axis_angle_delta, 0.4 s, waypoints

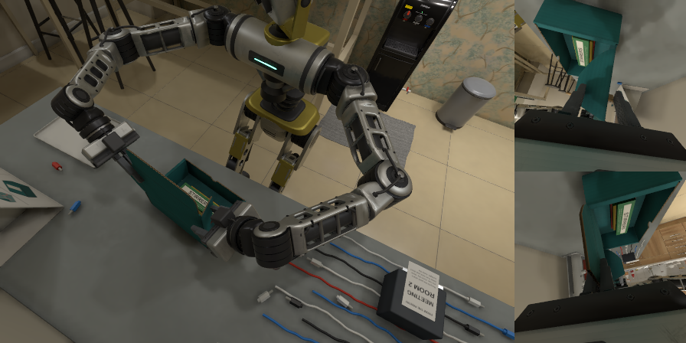R 540 -61 1028, 2 77 -64, -100 3 0, 2. L 530 136 1025, -3 -77 -64, 100 -3 0, 51. Base. Camera 684 328 1579, -49 -26 -83, -57 82 8

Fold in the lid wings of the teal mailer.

right position: 0.0 0.1 -0.1; rotation: 0.75 0.33 -0.58 0.4; gripper: 0.1
left position: 0.7 -1.8 0.3; rotation: 0.46 -0.80 0.38 0.6; gripper: 2.0
base: 0.0 0.0 0.0
